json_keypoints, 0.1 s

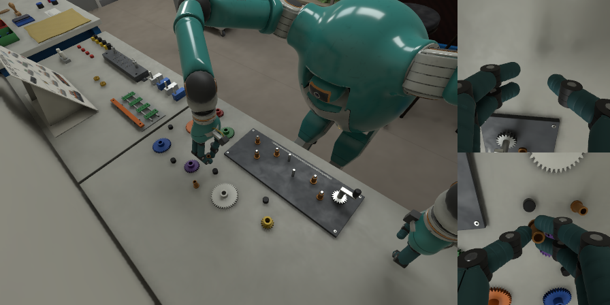R 572 -73 80, 11 1 -99, 99 12 11, 1, tips 0 -10 146, 12 9 147, -12 8 147. L 401 413 71, -6 0 -100, 99 11 -6, 27, tips 0 23 146, 12 -21 147, -12 -22 147. Base. Camera 747 326 639, -32 -52 -79, -77 62 -10
{"right": {"points": [559.3, -73.9, 199.2, 561.6, -73.8, 78.8, 582.5, -71.4, 81.1], "thumb": [0.0, -9.6, 145.7], "index": [11.5, 9.0, 146.9], "middle": [-11.5, 8.5, 146.6]}, "left": {"points": [408.1, 413.6, 191.2, 424.6, 415.9, 70.0, 377.5, 410.6, 72.8], "thumb": [0.0, 22.9, 145.5], "index": [11.5, -21.4, 146.6], "middle": [-11.5, -21.9, 146.6]}, "base": [0.0, 0.0, 0.000]}

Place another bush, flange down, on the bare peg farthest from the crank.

{"right": {"points": [516.1, -44.4, 204.3, 518.3, -43.9, 83.9, 538.1, -41.6, 86.0], "thumb": [0.0, -5.4, 144.2], "index": [11.5, 5.7, 145.8], "middle": [-11.5, 5.6, 145.4]}, "left": {"points": [408.0, 413.6, 191.3, 424.8, 415.9, 70.1, 377.3, 410.6, 72.9], "thumb": [0.0, 23.0, 145.5], "index": [11.5, -22.1, 146.5], "middle": [-11.5, -22.6, 146.5]}, "base": [0.1, 0.2, 0.000]}
